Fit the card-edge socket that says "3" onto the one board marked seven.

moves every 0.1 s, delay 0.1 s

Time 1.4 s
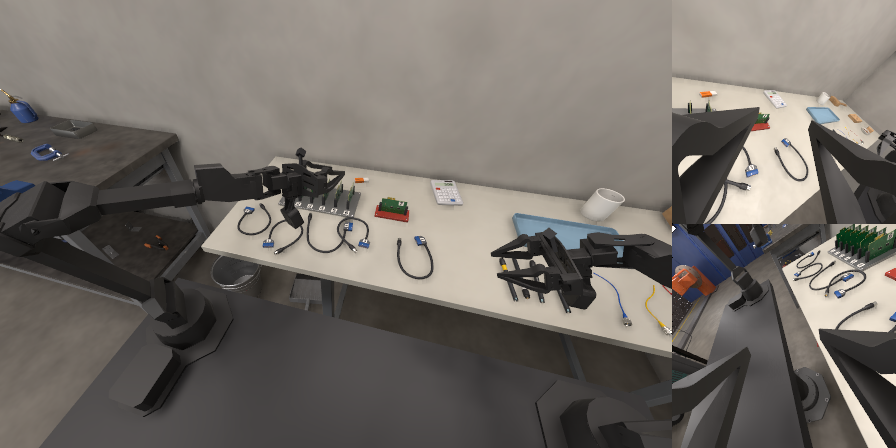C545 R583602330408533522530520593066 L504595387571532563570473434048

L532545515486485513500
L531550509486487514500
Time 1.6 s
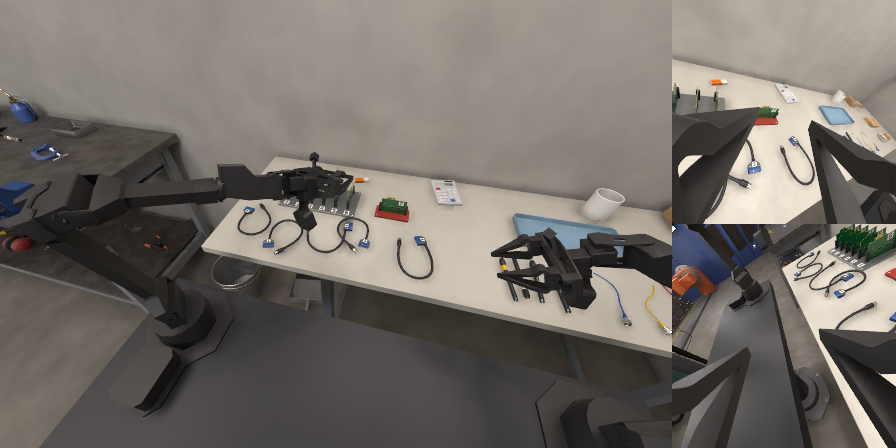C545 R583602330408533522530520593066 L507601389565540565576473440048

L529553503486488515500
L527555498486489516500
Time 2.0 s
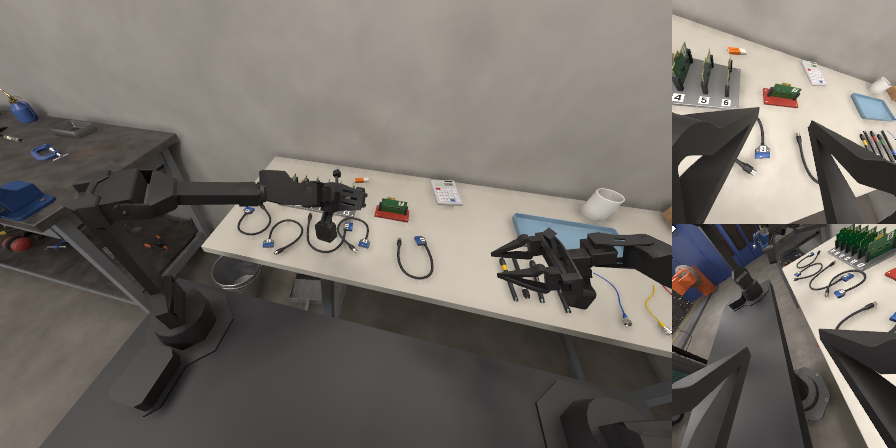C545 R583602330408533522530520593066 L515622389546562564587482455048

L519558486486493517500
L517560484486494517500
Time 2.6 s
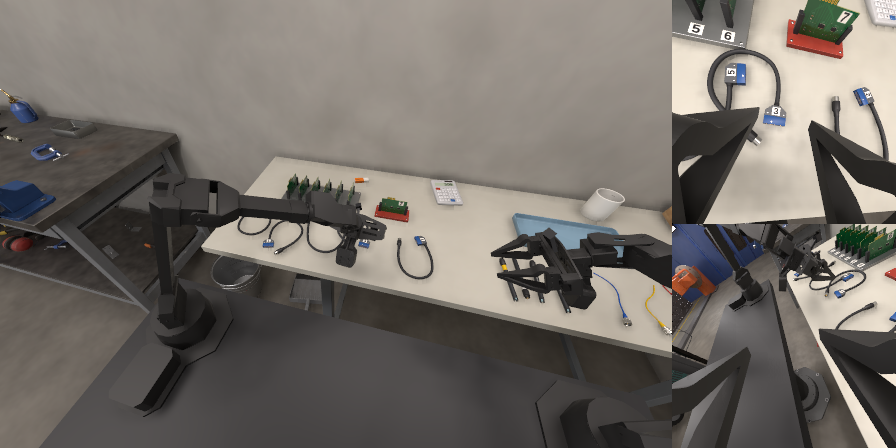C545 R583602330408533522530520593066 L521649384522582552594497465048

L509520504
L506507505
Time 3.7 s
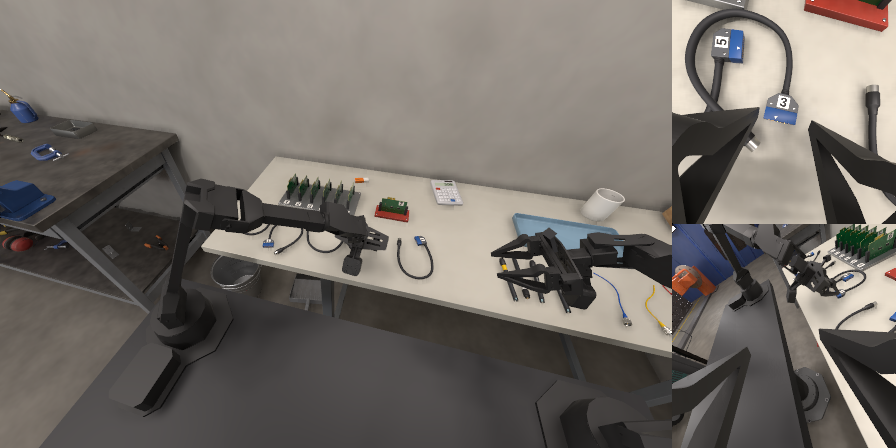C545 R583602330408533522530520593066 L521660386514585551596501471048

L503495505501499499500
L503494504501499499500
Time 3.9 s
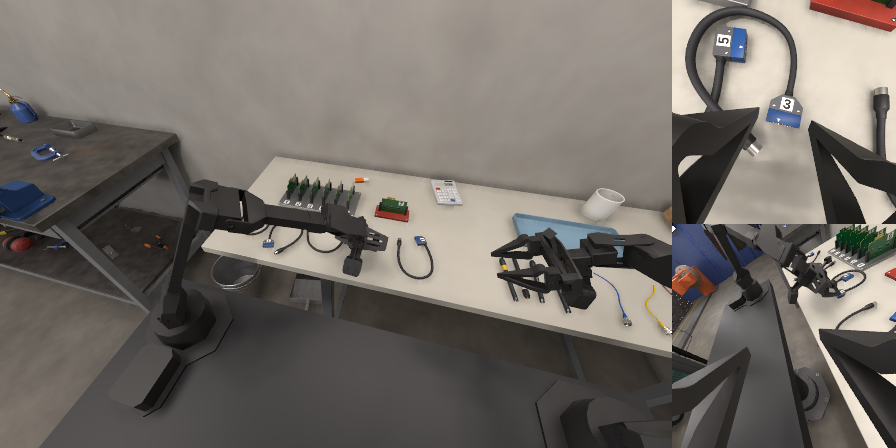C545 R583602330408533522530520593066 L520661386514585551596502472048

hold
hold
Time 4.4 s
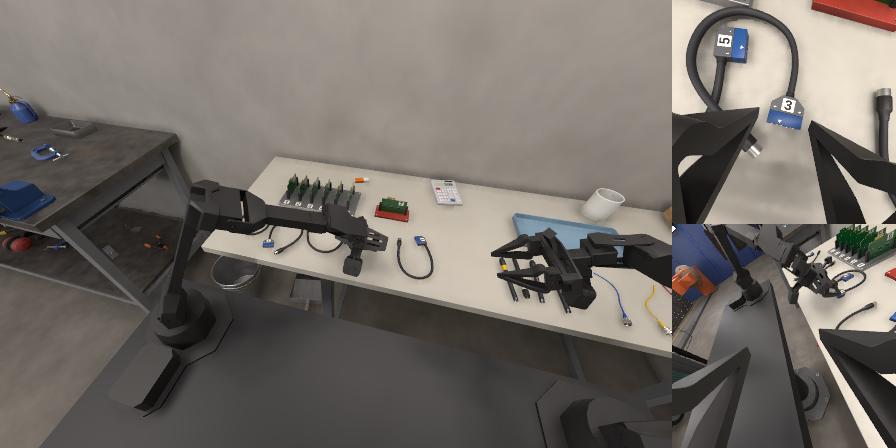C545 R583602330408533522530520593066 L520661387513585552596502472048

L503512496
L502511496
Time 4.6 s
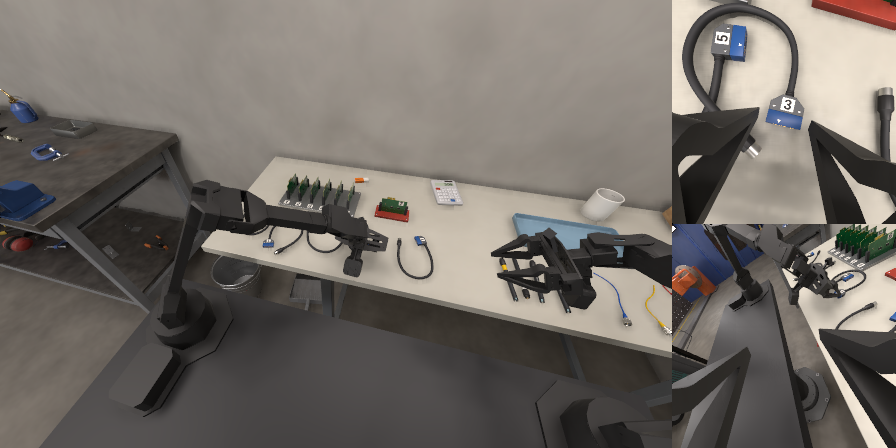C545 R583602330408533522530520593066 L521663386513585551596502472048

L502507497
L502503498
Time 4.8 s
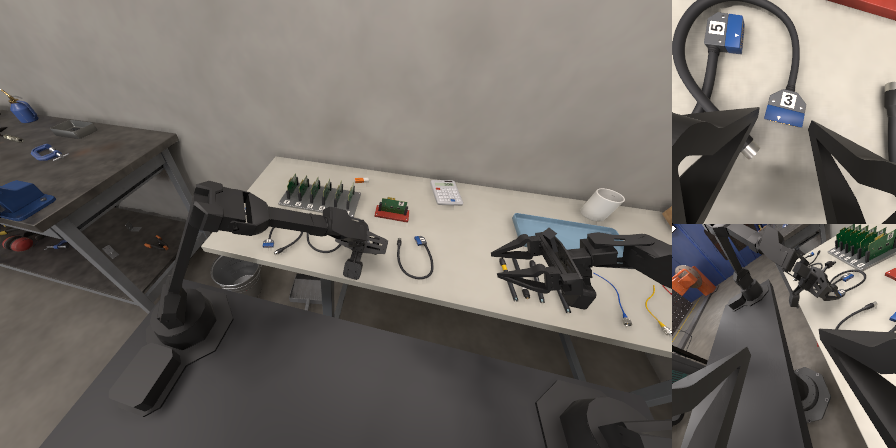C545 R583602330408533522530520593066 L521665386513585551596502472048

hold
hold
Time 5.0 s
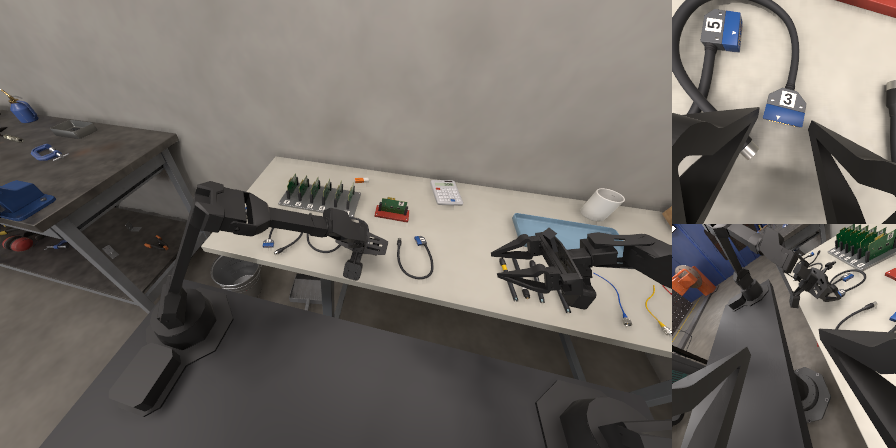C545 R583602330408533522530520593066 L521665386514585552596502471048

hold
L501502497500500499460
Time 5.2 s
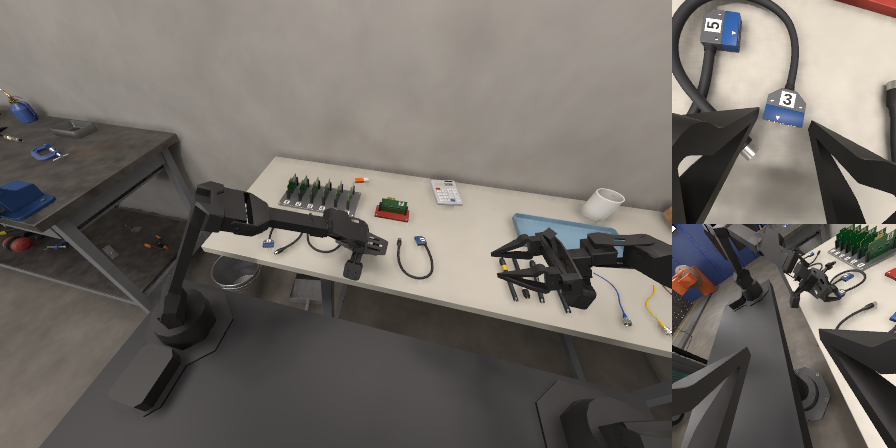C545 R583602330408533522530520593066 L521665386514585552596502471048

L501502497500500499460
L501502497500500500460
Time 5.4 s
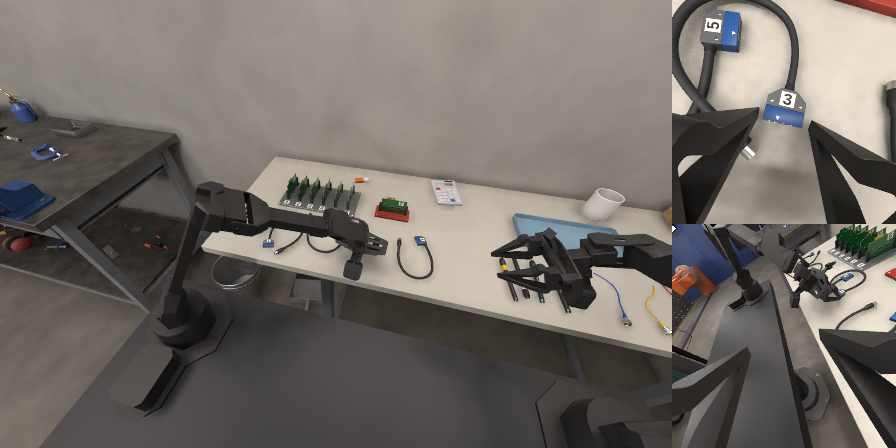C545 R583602330408533522530520593066 L521665386514584552596502471048

L501502497499500500500
hold
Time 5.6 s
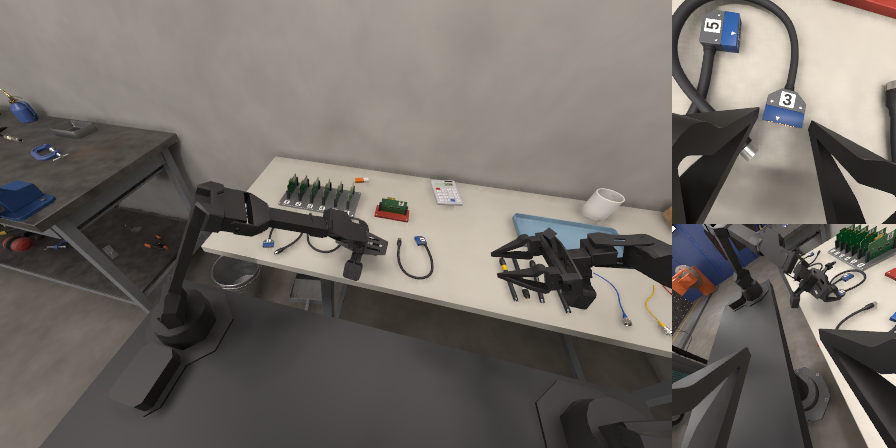C545 R583602330408533522530520593066 L521665386514584552596502471035

L500501498499500500490
L500501498499500500490
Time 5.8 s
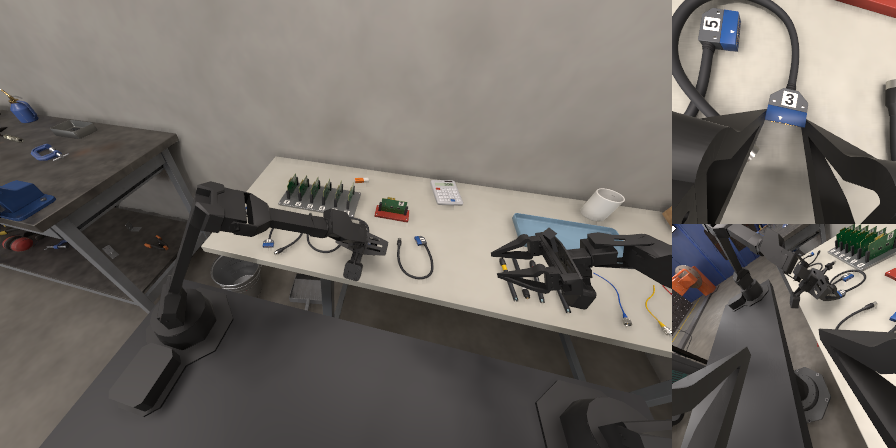C545 R583602330408533522530520593066 L521665386514584552596501471034

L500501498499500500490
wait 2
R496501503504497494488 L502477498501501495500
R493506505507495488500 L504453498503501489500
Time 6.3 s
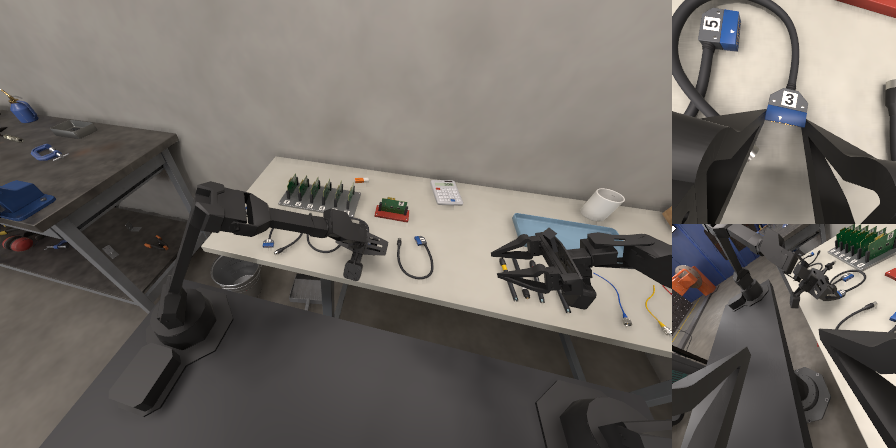C545 R583603330409534522530519594060 L521665386514584552596501471034

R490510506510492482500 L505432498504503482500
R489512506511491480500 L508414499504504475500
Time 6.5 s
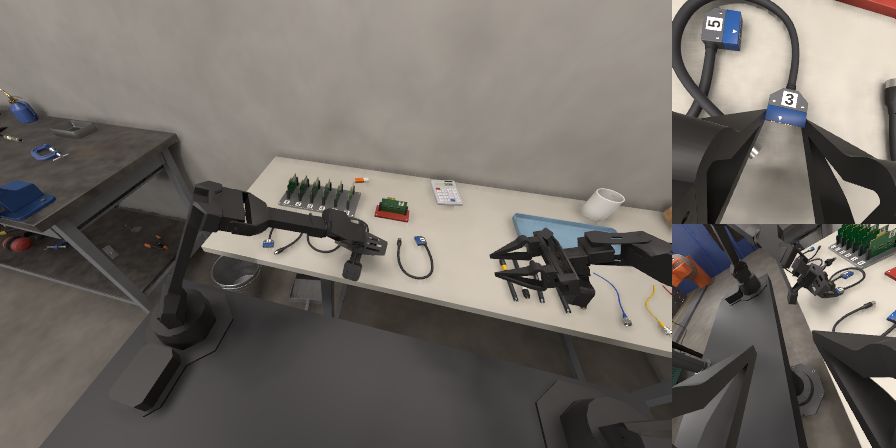C545 R582605331411541520528513595054 L521661385518584552596498471035

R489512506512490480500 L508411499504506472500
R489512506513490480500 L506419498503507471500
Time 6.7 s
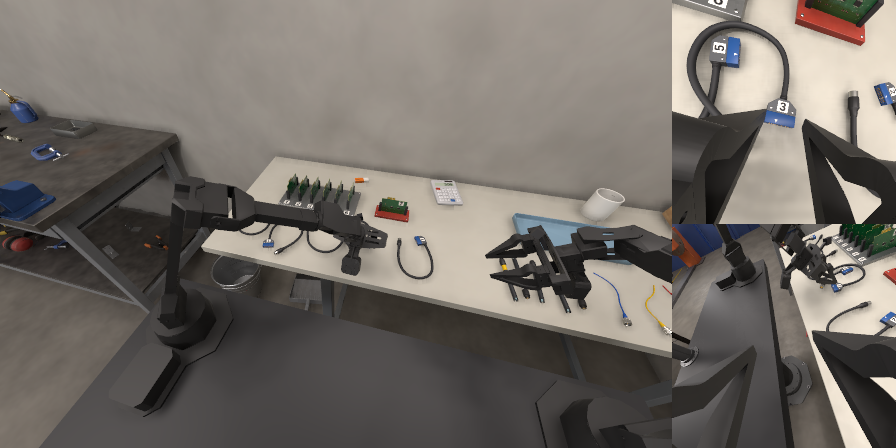C545 R580608331416551518522503597054 L523648385533579552593484467024

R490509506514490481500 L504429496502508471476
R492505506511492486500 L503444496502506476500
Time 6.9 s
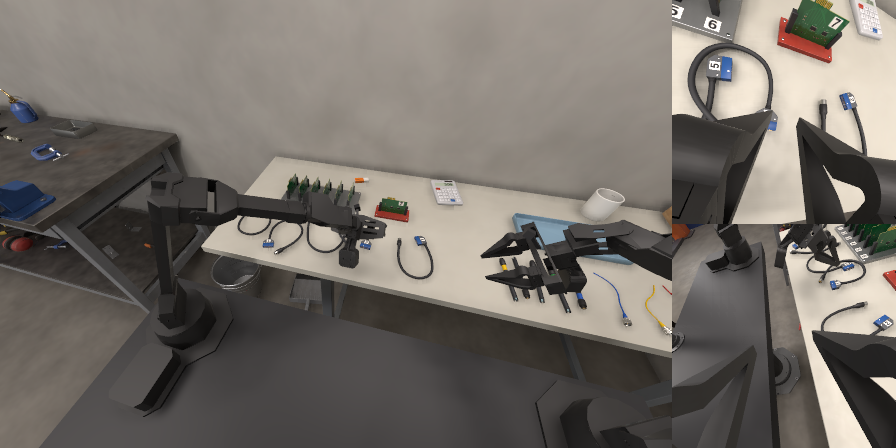C545 R579610332420557517519497598054 L523642384542575551590475464019

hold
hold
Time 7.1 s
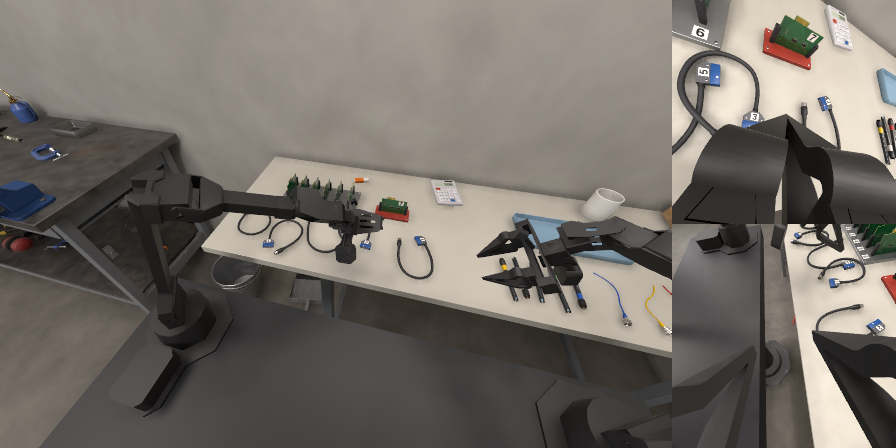C545 R578611332423562516514491599054 L524637384550570550586466461000

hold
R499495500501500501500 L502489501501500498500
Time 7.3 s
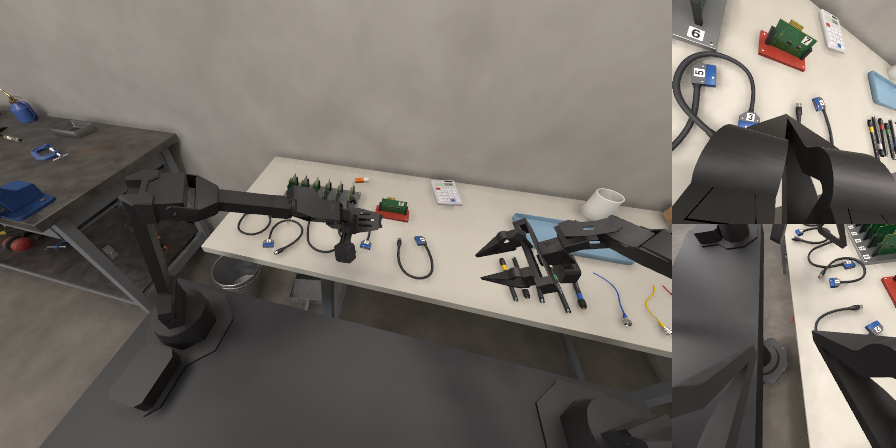C545 R578611332423562516514491599054 L524637383550570550586466461000

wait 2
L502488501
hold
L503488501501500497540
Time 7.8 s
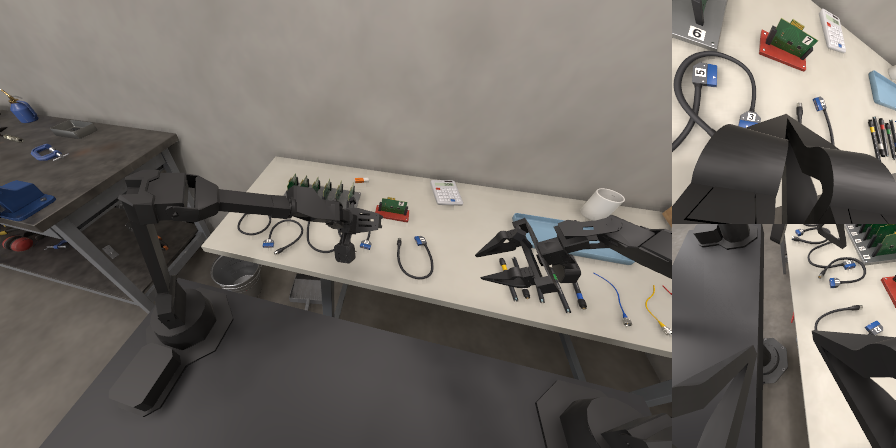C545 R578611332423562516514491599054 L523637383550571550586466461000

L503496501500500501540
L503508502498499508540
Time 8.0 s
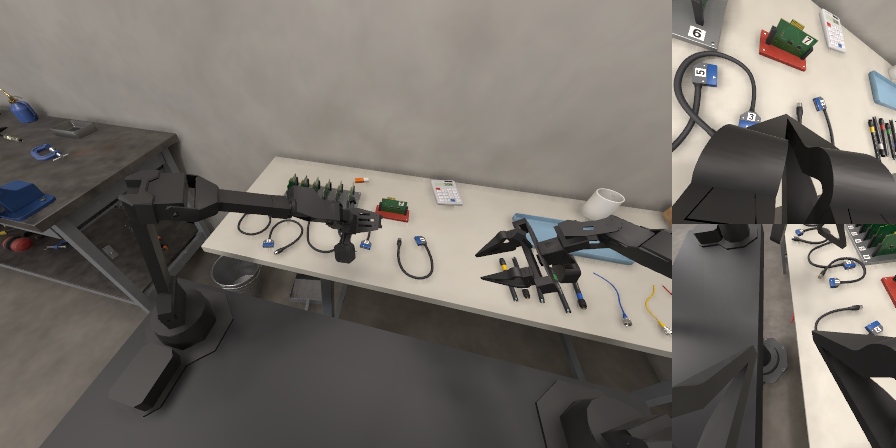C545 R578611332423562516514491599054 L523637383549571550586467462039

L503521504496498515520
L503532505494497519500
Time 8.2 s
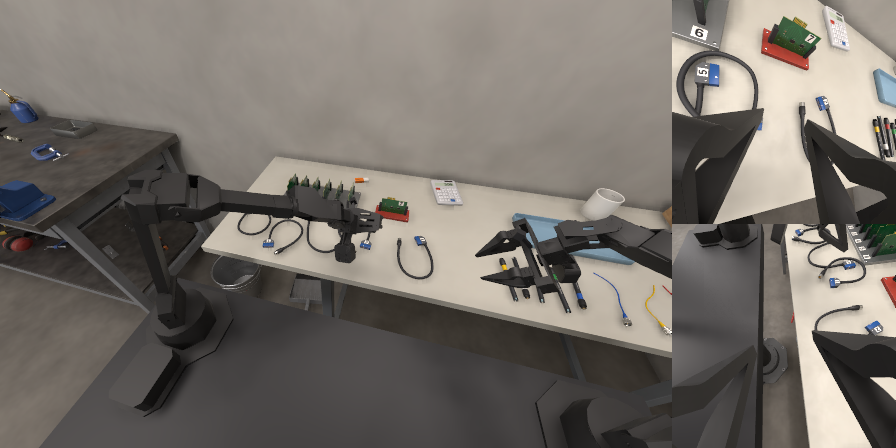C545 R578611332423562516514491599054 L523640384544575549588472463048

L503536505493496520500
L504537504493496520500
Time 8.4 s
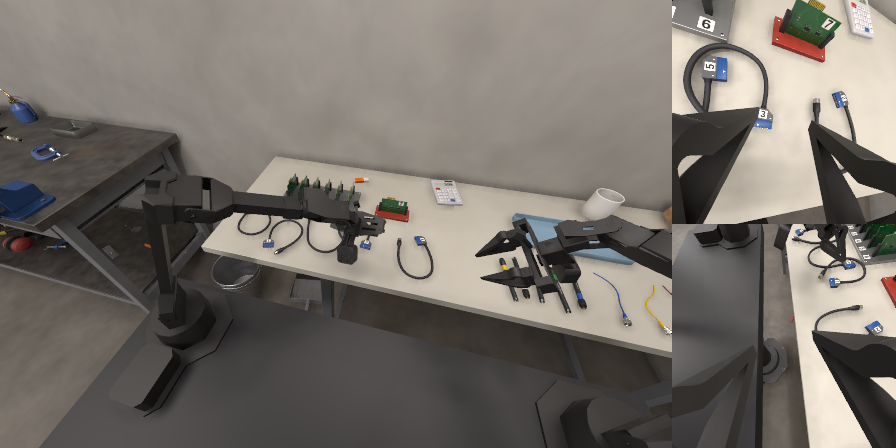C545 R578611332423562516514491599054 L523647385534581547592481465048

L504532503495496518500
L504524502496497514500
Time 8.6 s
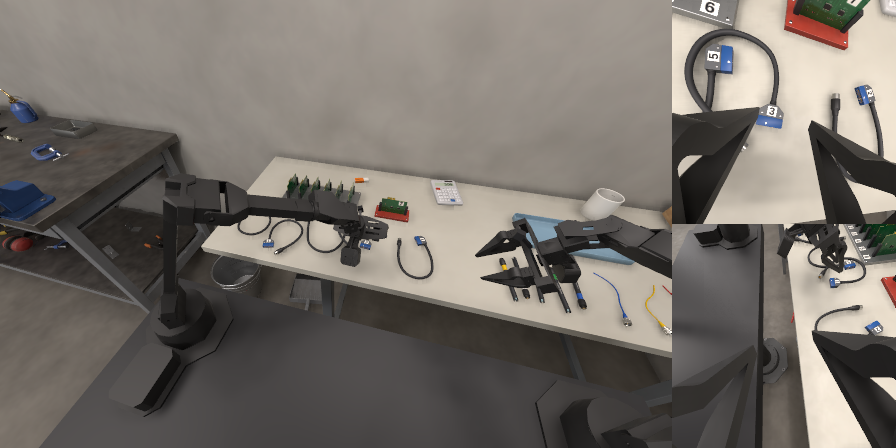C545 R578611332423562516514491599054 L523653385524586545594491468048

L504514500
hold
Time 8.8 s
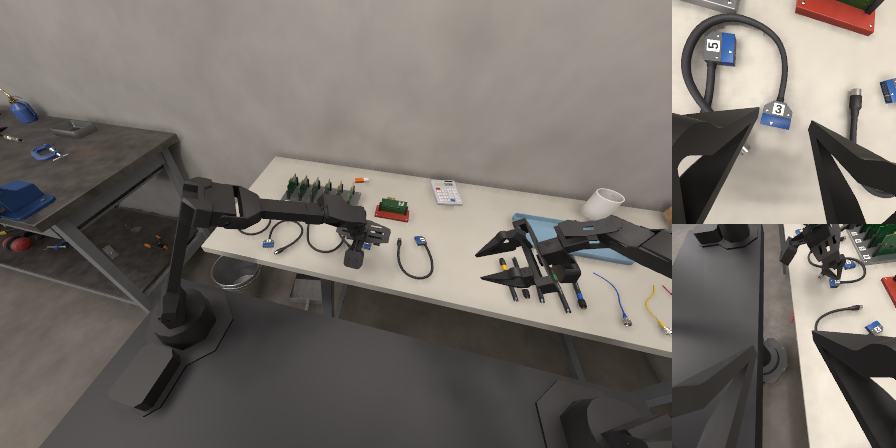C545 R578611332423562516514491599054 L523658385516589543595497469048

L504498500500500500500
hold
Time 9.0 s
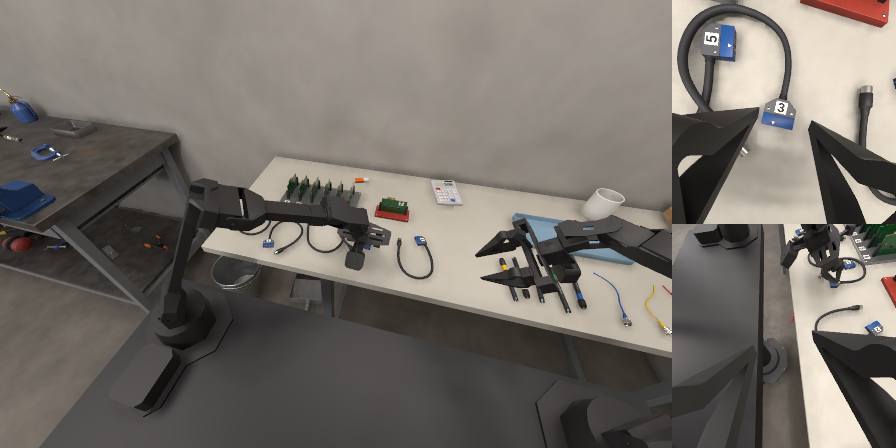C545 R578611332423562516514491599054 L523659385516589543595498470048

hold
L503498500
L501505498500500500500
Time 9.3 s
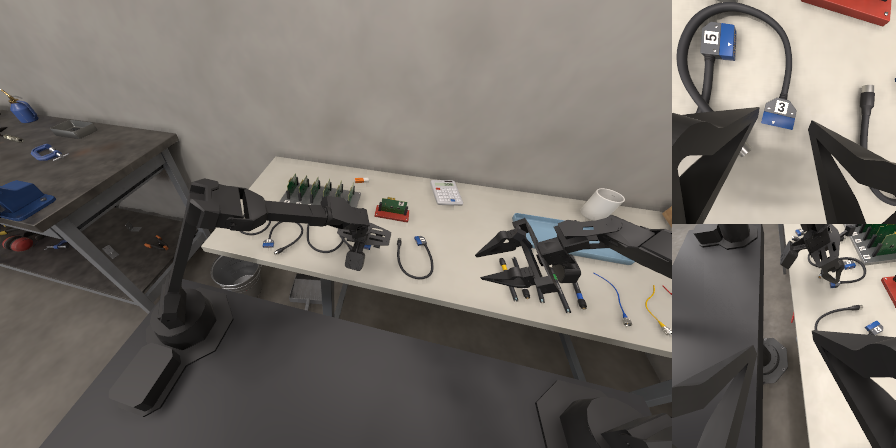C545 R578611332423562516514491599054 L523659385516589543595498470048

L499512497
L497517496500501501500
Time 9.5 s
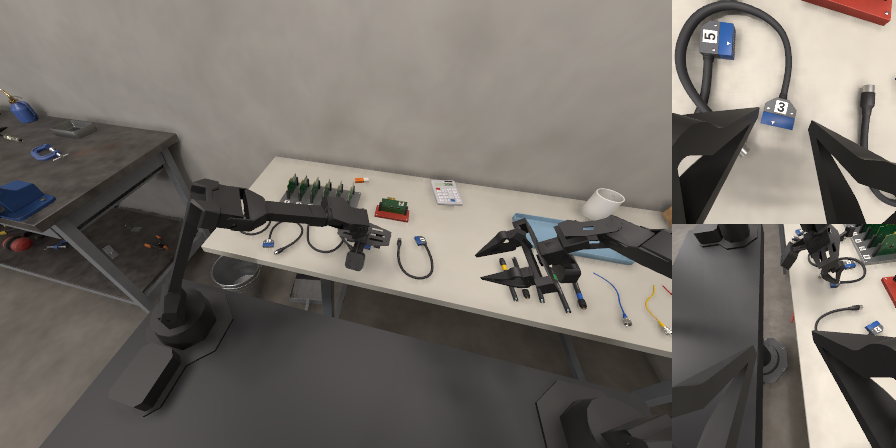C545 R578611332423562516514491599054 L522661385515589543595498470048

L497518497500501501500
L497517498
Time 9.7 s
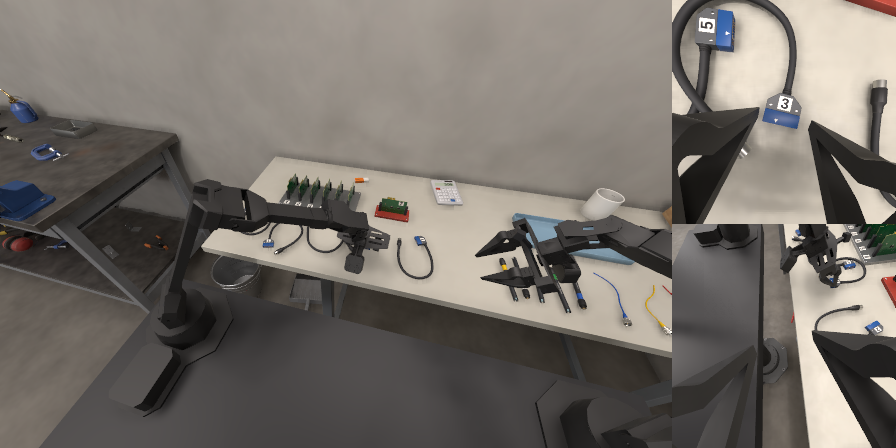C545 R578611332423562516514491599054 L522663385515589542595499470048

L498513498
L499510498500500500500
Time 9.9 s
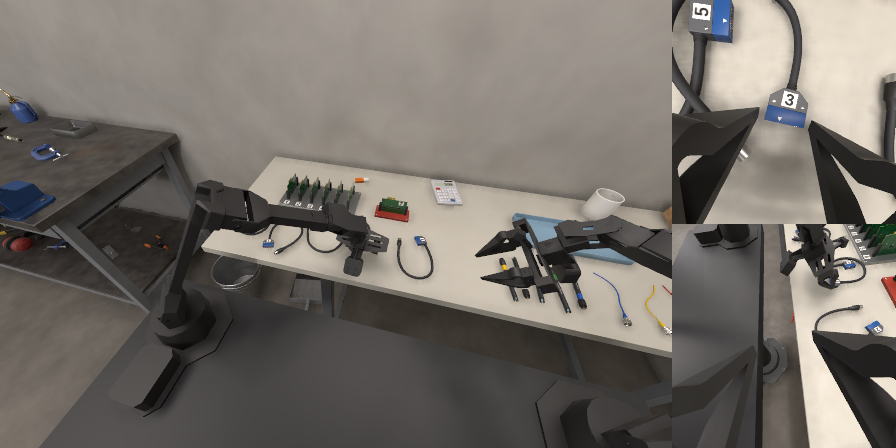C545 R578611332423562516514491599054 L522665385515589543595499469049

hold
hold
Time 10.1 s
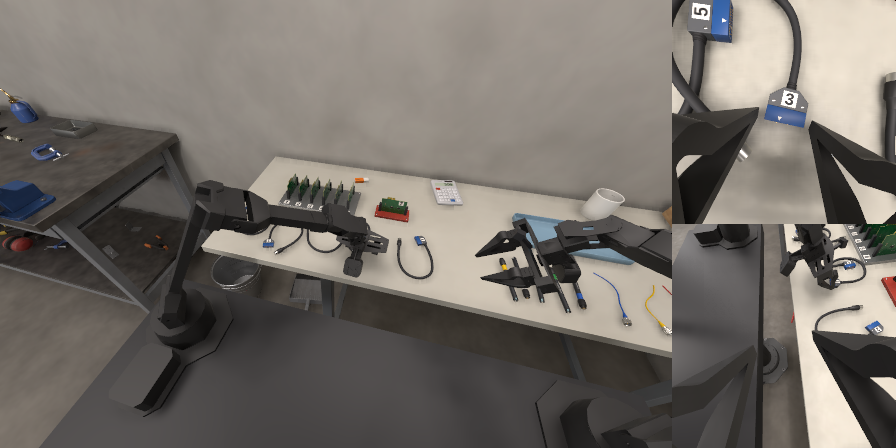C545 R578611332423562516514491599054 L522665385515589543595499469049

L501498502
L504489505499499500500
L503492506
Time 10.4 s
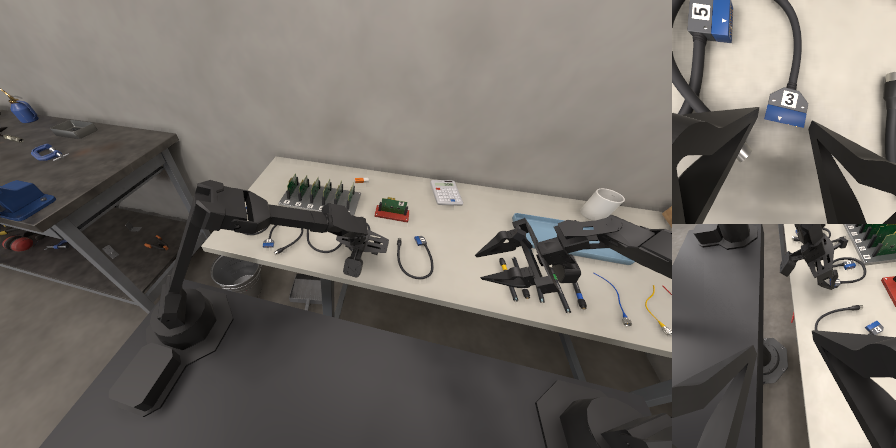C545 R578611332423562516514491599054 L522665385514589542595500469048

L502497507500499500500
L502499505
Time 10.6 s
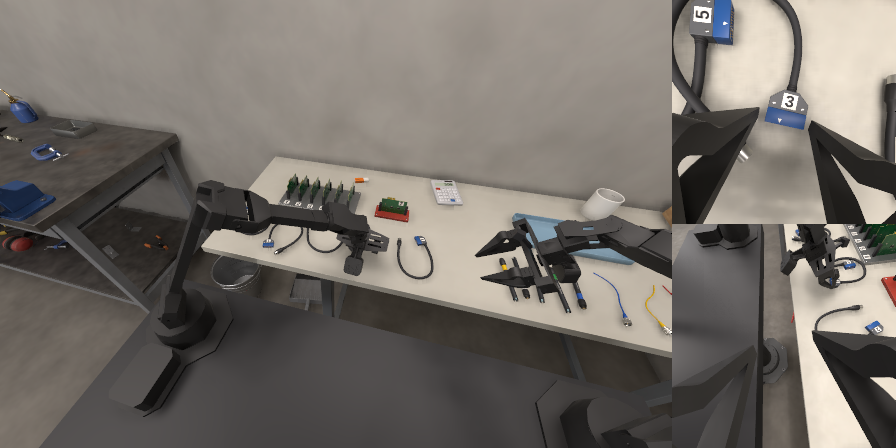C545 R578611332423562516514491599054 L521665385513590542595500470048

L502499504
hold
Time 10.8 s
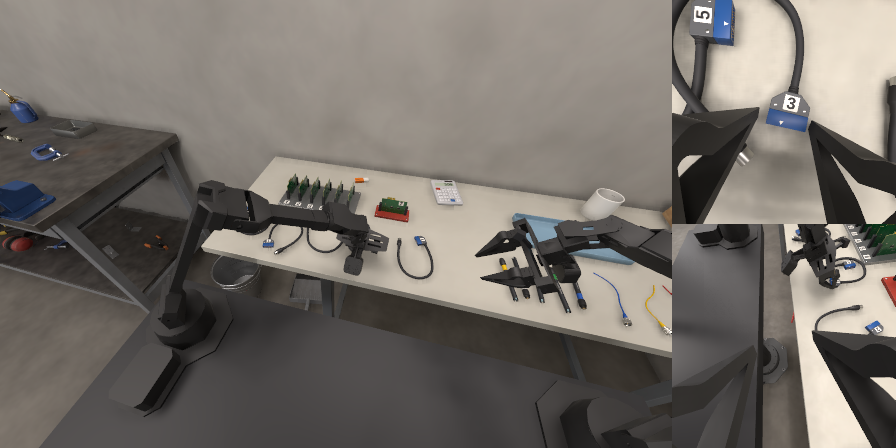C545 R578611332423562516514491599054 L521665385513590542595500470048

hold
L502498503501500499460
L502498503501500499460
L503498503500500499460
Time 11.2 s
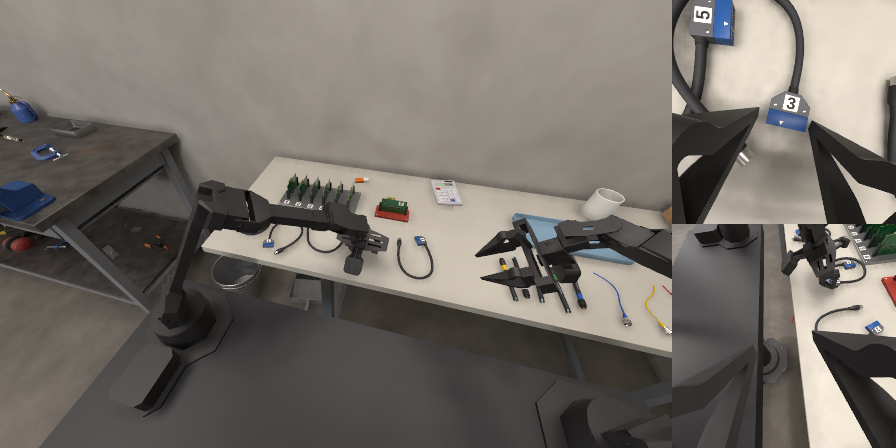C545 R578611332423562516514491599054 L521665386513590542595501470035

hold
hold
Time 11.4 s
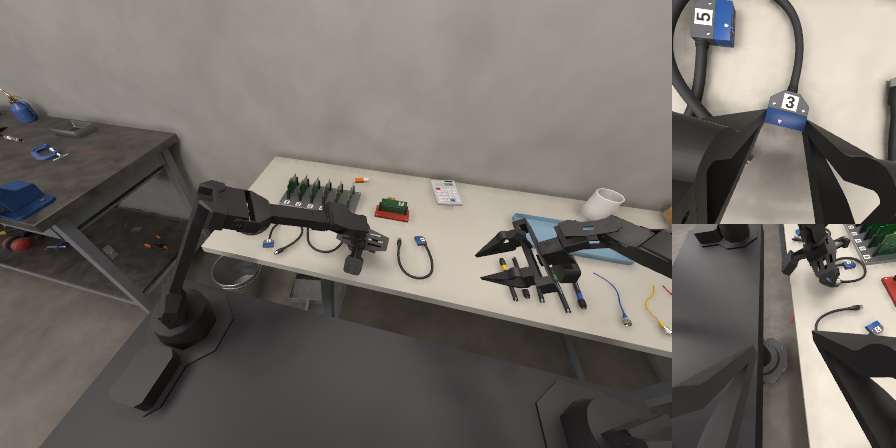C545 R578611332423562516514491599054 L521665386513590542595500470035

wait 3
R497496505505498497500 L502476503502500494500
R495497509509496493500 L501455505504500490500
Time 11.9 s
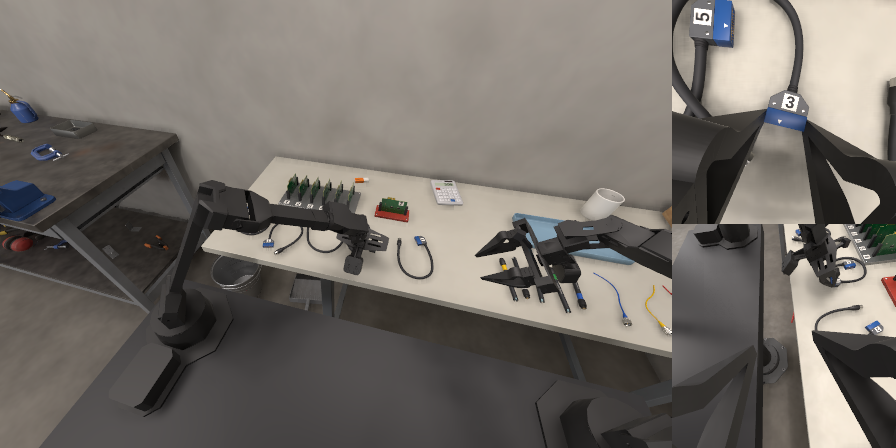C545 R578611332423562516514491599054 L521665386513590542595500470035

R494498512512495490500 L501440504505501486500
R493500512513494488500 L503428504506501482500
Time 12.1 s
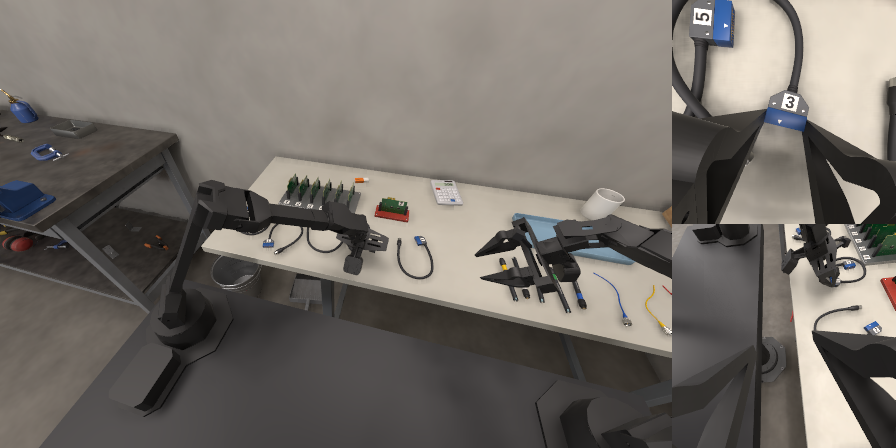C545 R577611333425564517511487598054 L521664386515589542595499470035

R493500510513493488500 L504426501506502479500
R492500509513493488500 L504428498506503477500
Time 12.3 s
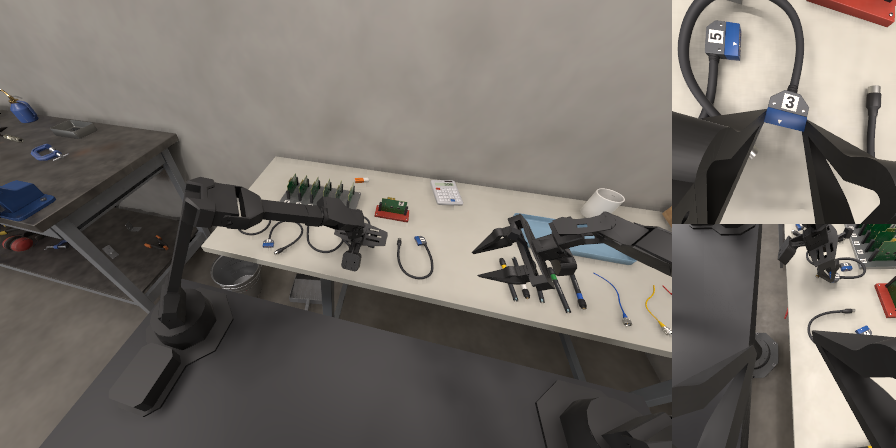C545 R576612334429568519507481598054 L521656386521587544595493469035

R492498509513492488500 L504430496506505474500
R491497509514492488500 L505431494507506472500
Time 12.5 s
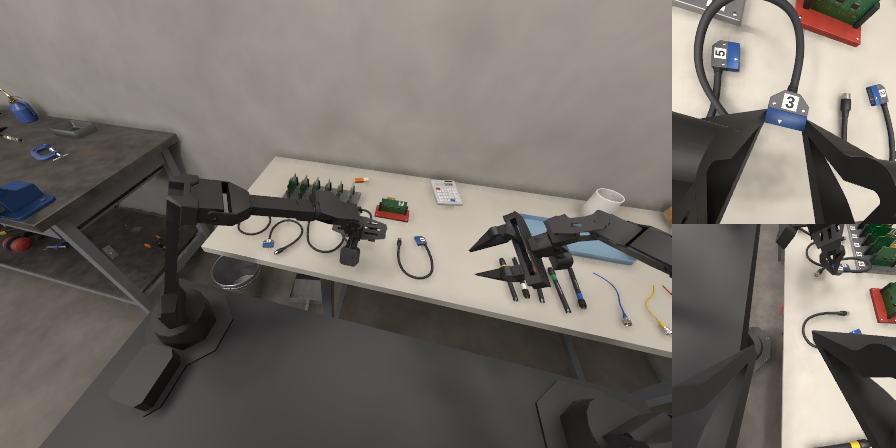C545 R575613335434572521501473596054 L522647385533583545592482466035

R491495509514492489500 L505435494506506471500
R490493509515492490500 L505439494505507471500
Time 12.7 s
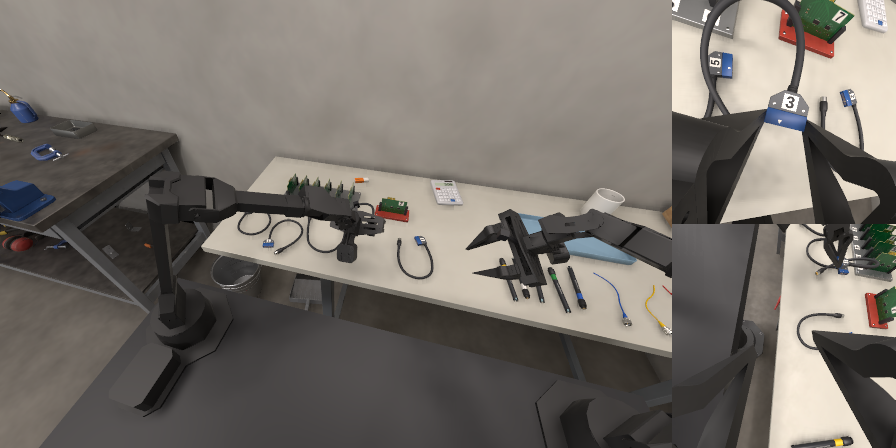C545 R574613336438575523495467594054 L523640384545577546588471463035

R490492509515492490500 L504443494504508471500
R490490509515492490500 L503446493504508471500
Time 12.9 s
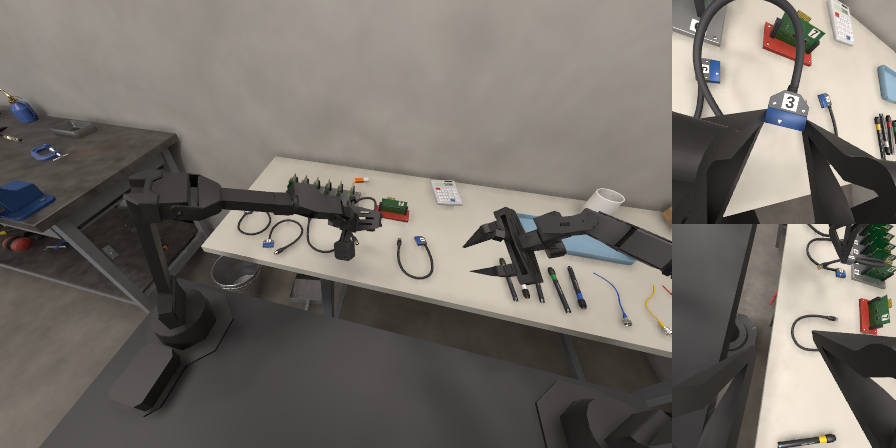C545 R573613337440576525490463592054 L524636383553572545584463460035

R490489509515492490500 L502449492503508471500
R489488510515492491500 L502451491502509471500
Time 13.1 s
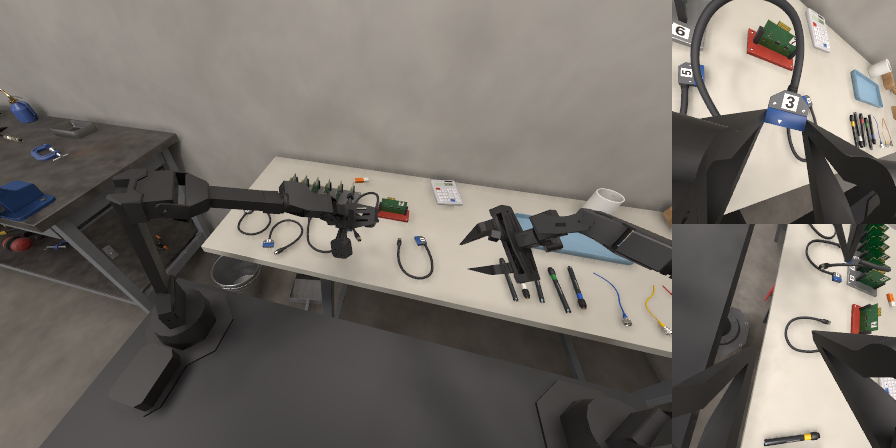C545 R572612338443578528484457589054 L524631382564563544577452457035

R488487509515492492500 L502453489501510471500
R487486509516492492500 L502454487500511472500
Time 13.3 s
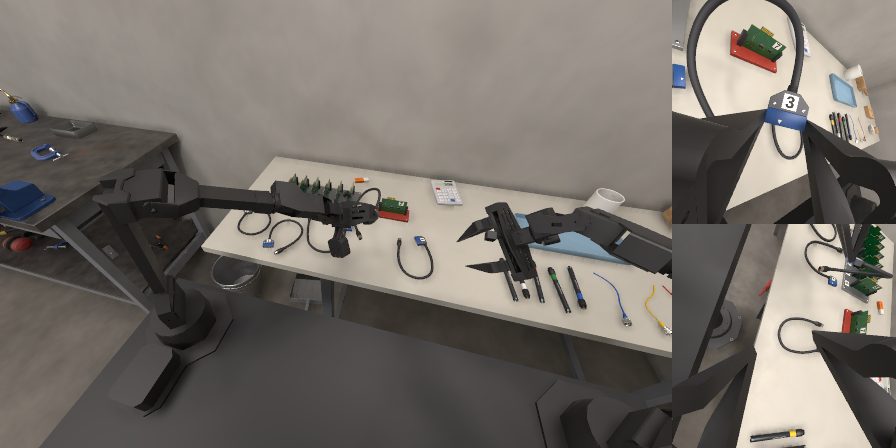C545 R571611339446579531478452585054 L525627381573554541568443453035

R486484508516492492500 L501455486499511472500
R486483508517492492500 L500456487499511473500
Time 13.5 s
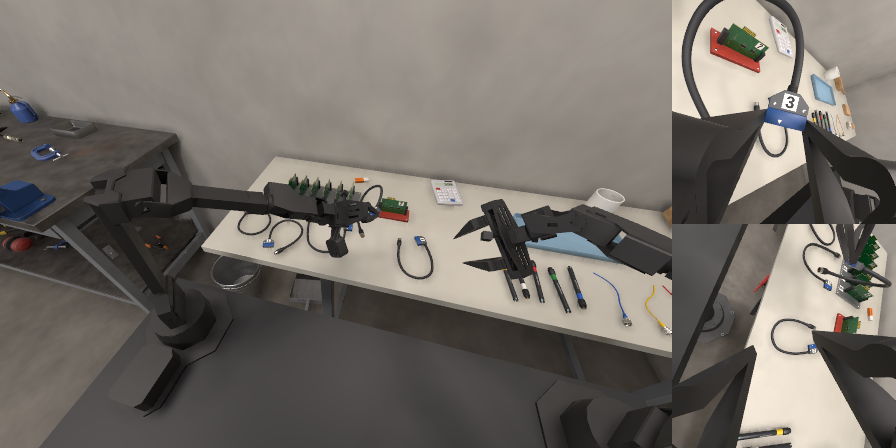C545 R569610340449579535471446579054 L526622378584542535555432451035

R485482508516492493500 L501465487498512475500
R485481508516492494500 L502474487496513477500
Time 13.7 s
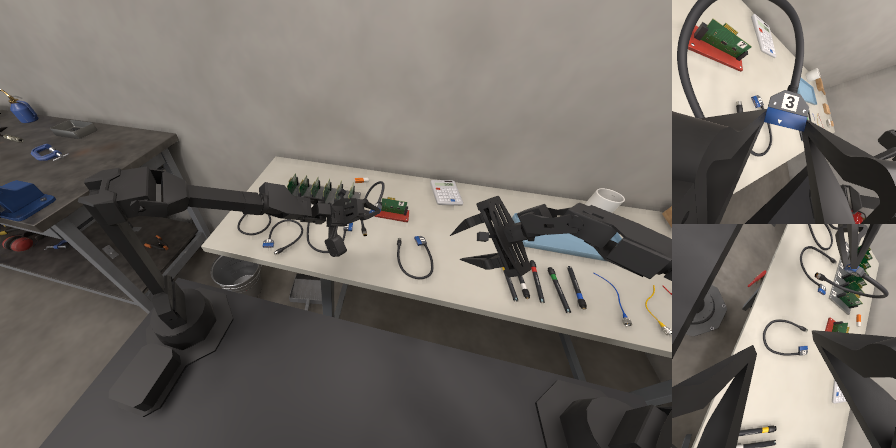C545 R567608341451578539465441573054 L526619377590532529543425449035

R484481508516492494500 L502476487495514478500
R484480507517492494500 L501478487494514478500
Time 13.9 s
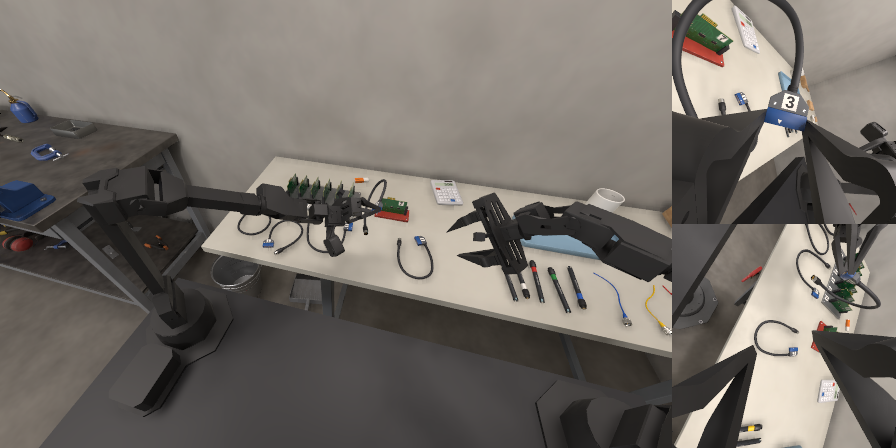C545 R565606342452577543460438567054 L527615375595522522530419449035

R483479507517491494500 L499483487493515479500
R482478506518491495500 L498483488493515480500
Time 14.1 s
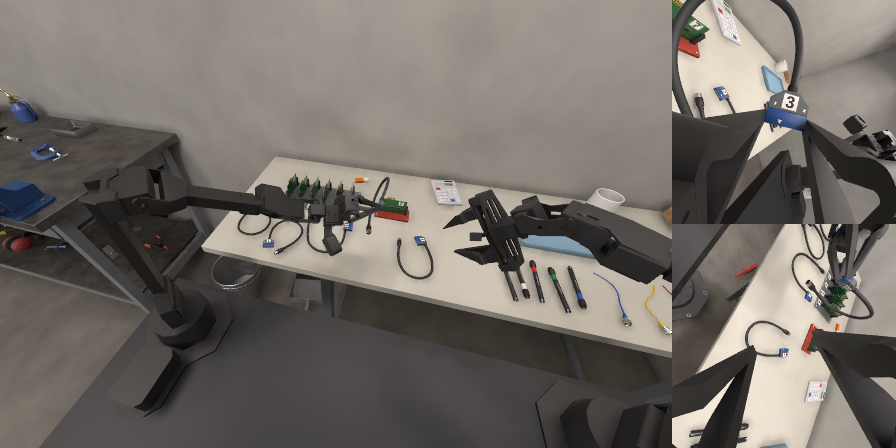C545 R563604343453575547455434560054 L527613373598512513517415450035

R481476506518491495500 L498481490493516480500
R480475505518491496500 L498480491493516479500
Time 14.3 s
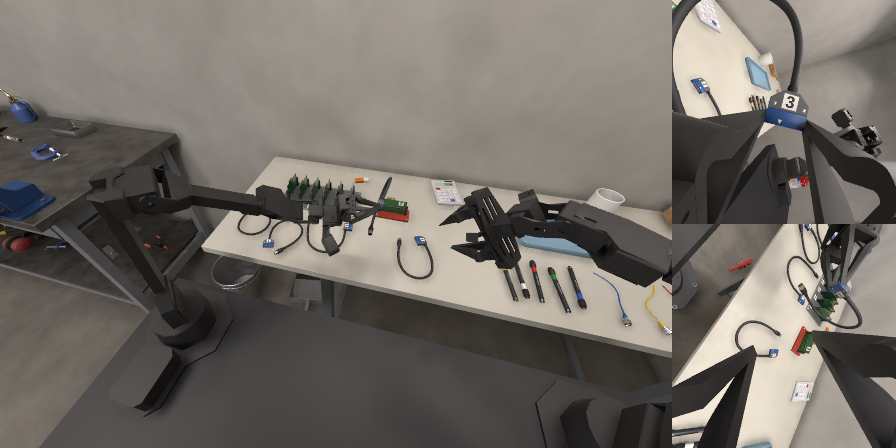C545 R560602344453572551450431552054 L527610371600502505504412453035

R478474505517491496500 L498481491493517480500
R477474505517491496500 L497482491493517480500
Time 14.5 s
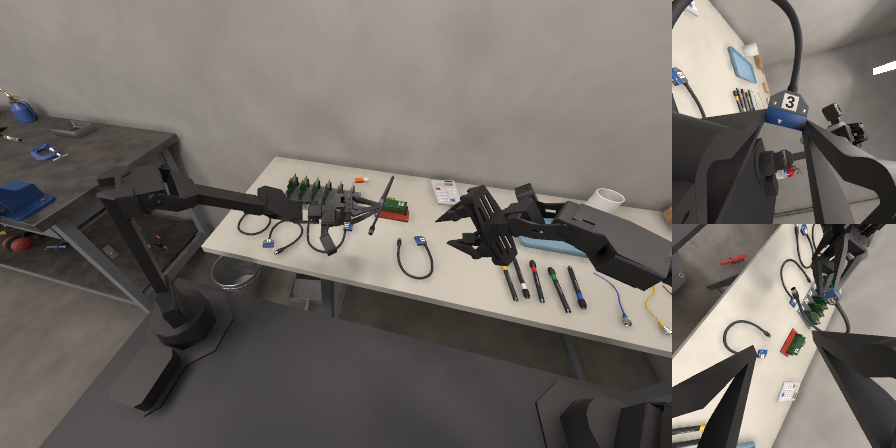C545 R558599344453569555446428544054 L526609369600492496492410457035

R475473505518491496500 L496482491493517480500
R475472505518491496500 L494483491493518481500
